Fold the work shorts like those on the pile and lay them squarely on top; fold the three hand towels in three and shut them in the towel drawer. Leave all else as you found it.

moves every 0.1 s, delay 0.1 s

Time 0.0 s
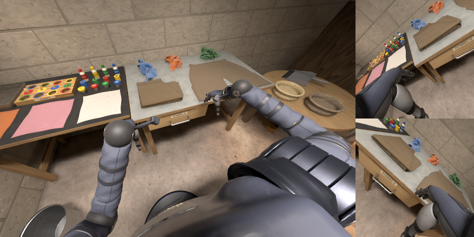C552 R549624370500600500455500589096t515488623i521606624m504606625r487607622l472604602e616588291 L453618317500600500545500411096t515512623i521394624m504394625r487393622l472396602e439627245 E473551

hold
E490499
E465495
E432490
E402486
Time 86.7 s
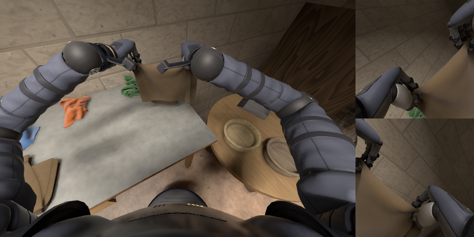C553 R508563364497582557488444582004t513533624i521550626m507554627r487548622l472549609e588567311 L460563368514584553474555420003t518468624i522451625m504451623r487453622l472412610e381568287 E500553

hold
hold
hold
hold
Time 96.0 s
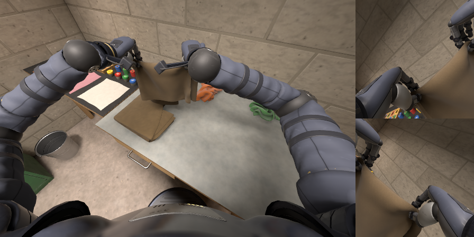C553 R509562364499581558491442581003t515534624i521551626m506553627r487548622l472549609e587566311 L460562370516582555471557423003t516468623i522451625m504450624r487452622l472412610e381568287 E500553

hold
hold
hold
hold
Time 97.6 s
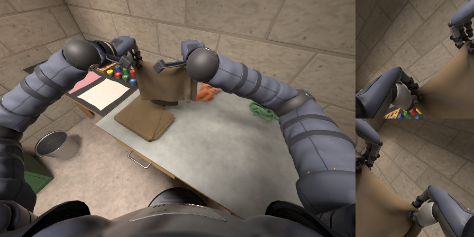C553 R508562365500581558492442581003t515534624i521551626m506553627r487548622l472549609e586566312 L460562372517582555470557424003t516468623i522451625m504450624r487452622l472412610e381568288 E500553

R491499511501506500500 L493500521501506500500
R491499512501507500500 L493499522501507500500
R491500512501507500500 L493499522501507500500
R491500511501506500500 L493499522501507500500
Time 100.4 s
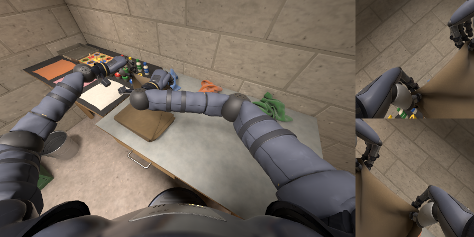C553 R483592370524576560521436574003t513534624i521551626m507553627r487548622l472549609e546575315 L441592394539577550446563445003t517468623i522451625m504450624r487453622l472412610e384583283 E500553

R492515486498500501500e493507497 L492515486499500501500
R493513487e493507497 L493513487499500501500
R495510489 L494510489
R496507492499500500500 L496507492499500500500
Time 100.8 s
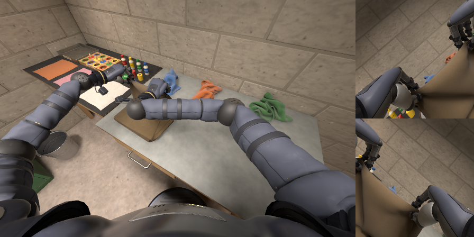C553 R480598364524578558521437575003t513534624i521551626m507553627r487548622l472549609e544578313 L438598388538579549445562444003t517468623i522451625m504450624r487453622l472412610e380584278 E500553

R498504496 L497504496
L499501499
R500500500
hold
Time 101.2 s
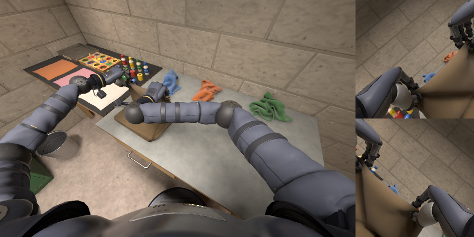C553 R479600362524578558521438575003t513534624i521551626m507553627r487548622l472549609e543579313 L437600387538579548445561443003t517468623i522451625m504450624r487453622l472412610e380585277 E500553

hold
Re500493502
Re500487504
R500500499e500484505 L500500499
R499503496499500501500e498494502 L498503496499500501500
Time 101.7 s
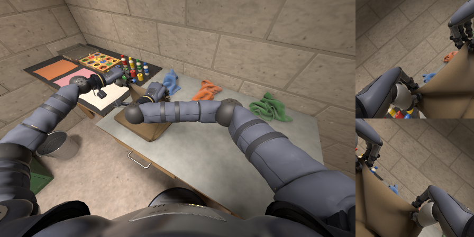C553 R479600362524578558521438575003t513534624i521551626m507553627r487548622l472549609e543577314 L437600387538579548445561443003t517468623i522451625m504450624r487453622l472412610e380585277 E500553

R496505493498500501500e497505498 L495505493
R494508489498500501500 L494508490498500501500
R492511486497501502500 L492511487497500502500
R491513484497500502500 L490513484496501502500
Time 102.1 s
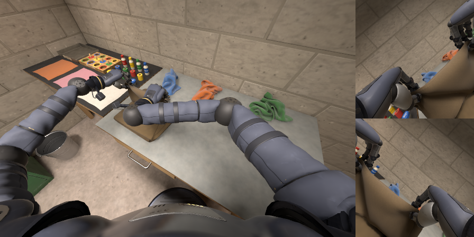C553 R477602359523580556522440577003t513534624i521551626m507553627r487548622l472549609e541578313 L435602384537581546444559442003t517468623i522451625m504450624r487453622l472412610e377584273 E500553

R490514483496500502500e491506496 L490514483496501502500
R490515483496500502500e489489501 L490514483496500503500
R490515483496500502500e488480503 L490515483496500503500
R491514483496500502500e487486501 L490515483496500502500
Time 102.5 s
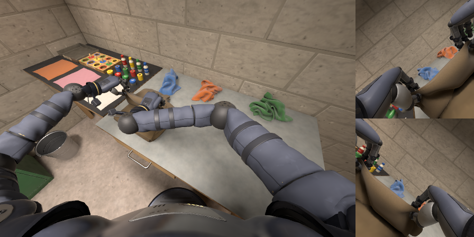C553 R473608353520583552524444579003t513534624i521551626m507553627r487548622l472549609e538577312 L431608377534584542442554439003t517468624i522451625m504450624r487453622l472412610e375583269 E500553

R491515483496500503500e489494499 L490515484496500502500
R491515483496500503500e489500497 L491515484497500502500
R490515484496500502500e489502496 L490515484497500502500
R490516483496500502500e489505495 L490515483496501502500
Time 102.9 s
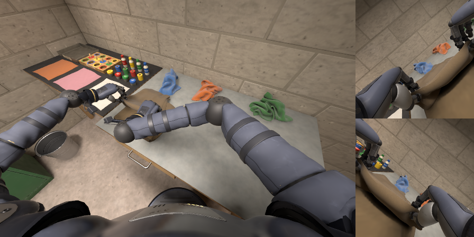C553 R469615345517586548526449582003t513534624i521551626m507553627r487548622l472549609e533574312 L427615370532587538441549436003t517468624i522451625m504450624r487453622l472412610e372581263 E500553

R490515483496500502500e491508494 L490516483496501503500
R491515483496500502500e492509494 L490516484496500503500
R492516484496500502500e493512493 L491516484496500502500
R492516485496500502500e494515492 L492515485496500502500
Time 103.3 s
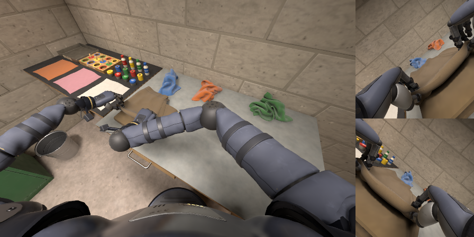C553 R464623337514589542528455585003t513534624i521551626m507553627r487548622l472549609e528578309 L422623362528590532439543433002t517468624i522451625m504451624r487453622l472412610e369579257 E500553

R492514486496500502500e495515492 L492514486496500502500
R494511488497500502500e496513493 L494512489497500502500
R495508491498500502500e498510495 L495509492
R497505495498500501500e499506497 L497506495498500501500
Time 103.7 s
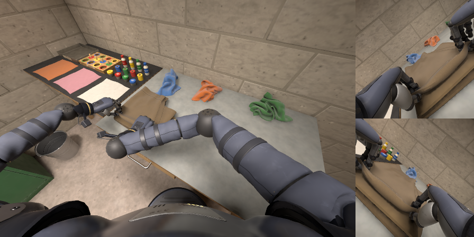C553 R461628332512591539529460587004t513533624i521551626m507553627r487548622l472549609e526583306 L419628357526592529438539432003t517468624i522451625m504451624r487453622l472412610e368578254 E500553

L498505497
hold
hold
R499500497498499500500 L498503496498501501500
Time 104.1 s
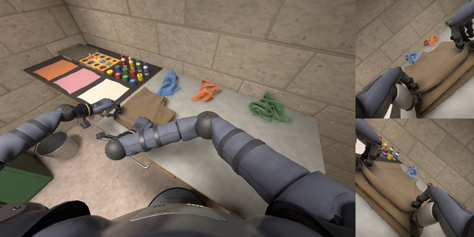C553 R460629332512592538530461587004t513533624i521551626m507553627r487548622l472549609e526584306 L418628356526592528438538431003t517469624i522450625m504450624r487452622l472412610e367577254 E500553

R498497495497498500500e500491504 L497501494497501502500
R497497493e496487504 L497501492
R497499492e494487503 L497501491
R498500495e496493501 L497502494
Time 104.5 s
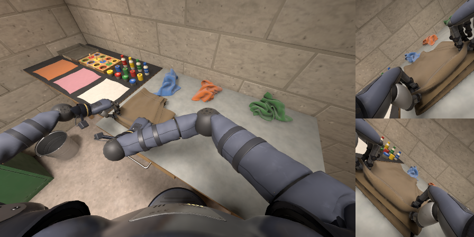C553 R460628329511593536528463588004t513534624i521551626m507553627r487548622l472549609e525581307 L417627354525593526437536431003t517468624i522451625m504451624r487452622l472412610e366575253 E500553

Re498497500
hold
hold
R500500499 L500500500500500500500
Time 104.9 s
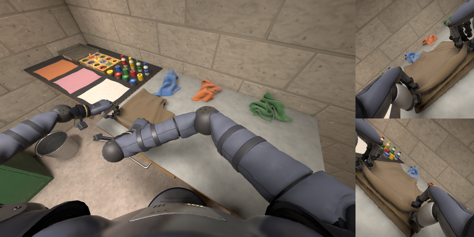C553 R459628328511593536528463588004t513534624i521551626m507553627r487548622l472549609e524579307 L417627353525593526438536431003t517468624i522451625m504451624r487452622l472412610e366575252 E500553

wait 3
Rt506535484 L499502499t502469487
R500500500t504527489i499485493m498493495r499505501l499505501 L499502499499501501500t501477491i498513494m500500499r499495501l500501500
R500499500t502506498i500505500m498508498r499517501l498513501 Lt499495498i499492501m500488501r499485502l500504501
Rt501486500i500520500m498516499r500528502l499525500 L500501499499500500500t498511501i498477501m500476502r499474501l502511500
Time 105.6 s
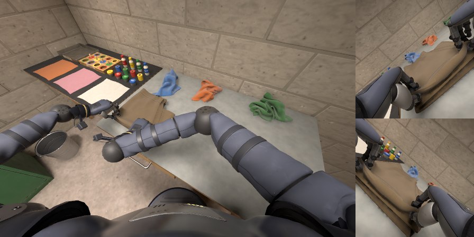C553 R459628329511593536528463588004t513534624i522552626m505555627r487551622l471552610e524579307 L417627353525593526437536431004t517468624i525450626m504449624r487450622l472414610e366575252 E500553

R500498500t501481501i499523499m499520500r500519500l501522499 L501500500t498516501i498478500m500480501r500480500l501506499
R501497501500501500500t501480500i499520498m500515499r501507498l502515499e499496501 L501498501t499517501i497482498m500485500r500486499l501505499
Rt501492500i499509499m500508499r501505498l502507499e499493502 L501497501t500507500i499491499m500494500r501493499l500498499
R500498500t500499500i500502500m500502500 Li499496499
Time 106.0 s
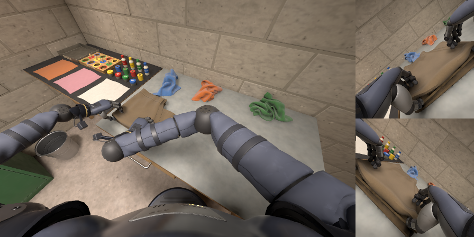C553 R460627329511593535529463588045t515516624i521576625m504575625r487572622l472577610e524578307 L417628353525594525437535431043t515483624i521425625m504425625r487425622l473423610e366575252 E500553

R500498499t500502500 L501498500i501499500r501499499
R500498500r500501500 L501498500
R501498501500500501500 L501498500
L500498500
